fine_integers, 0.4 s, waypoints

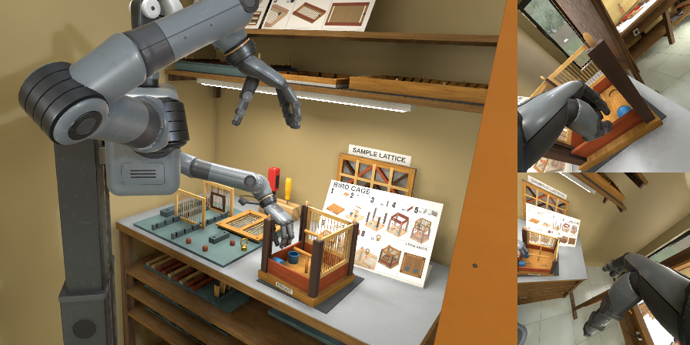R 301 -241 1441, 0 0 -100, 100 0 0, 96, tips 17 -13 122, 29 106 123, 6 107 125, -18 107 121. L 481 171 941, 9 -14 -99, -55 82 -17, 10, tips 17 -35 122, 25 -61 124, 6 -61 124, -13 -40 66. Camera 94 -1092 1588, 22 93 -29, 98 -21 6
30073,-24132,144060,-22213,-22216,5,9600,1685,-1273,12193,2906,10600,12348,560,10703,12460,-1797,10682,12107,48121,17092,94061,-8958,29542,-2501,1001,1727,-3475,12248,2481,-6125,12414,560,-6127,12408,-1314,-4038,6558

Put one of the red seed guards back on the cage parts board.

30096,-24135,144053,-22203,-22226,6,9600,1682,-1267,12195,2905,10593,12351,560,10697,12462,-1797,10676,12109,48110,17036,91074,-9062,29517,-2497,1574,1651,-3073,12360,2471,-6307,12469,560,-6317,12471,-1313,-4038,6689
